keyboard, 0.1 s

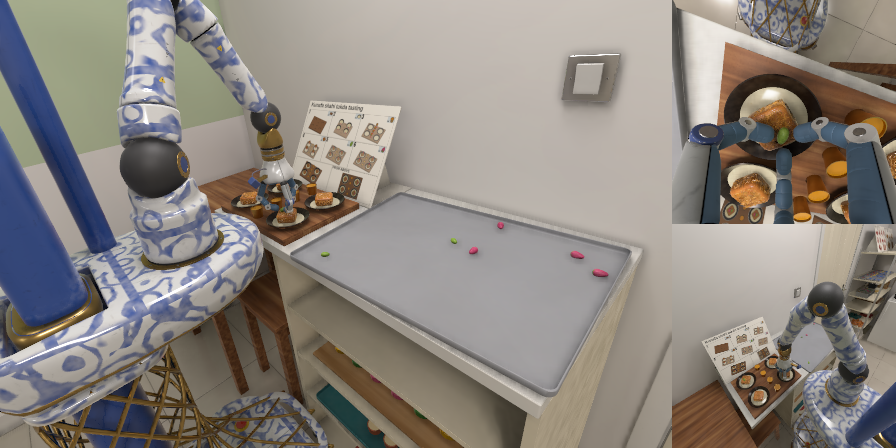R -190 407 906, 0 100 1, -50 0 86, 25, tips 0 -21 132, 18 10 132, -17 10 132. Base. Camera 460, -5 46 89, 99 11 0

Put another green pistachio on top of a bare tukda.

> d4 r9 s9 e1
